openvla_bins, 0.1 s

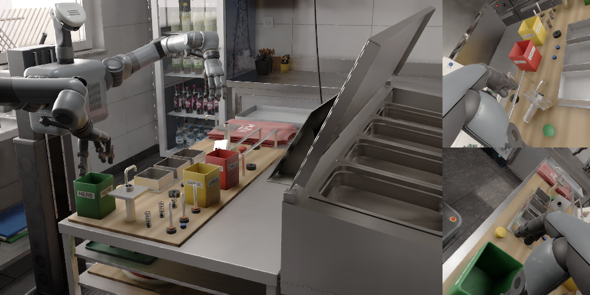R -368 52 1451, 3 95 30, 38 -29 88, 96, tips 17 -13 122, 29 106 123, 6 107 125, -13 40 67. L -37 -207 1934, 1 95 31, -26 -30 92, 96, tips 17 13 122, 29 -106 123, 6 -107 125, -18 -107 121. Base. Camera 649, -2 -95 -31

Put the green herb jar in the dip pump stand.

126 130 127 128 128 128 255 128 128 128 128 128 128 128 128 128 128 128 128 128 128 128 128 128 128 255 128 128 128 128 128 128 128 128 128 128 128 128 128 128 128
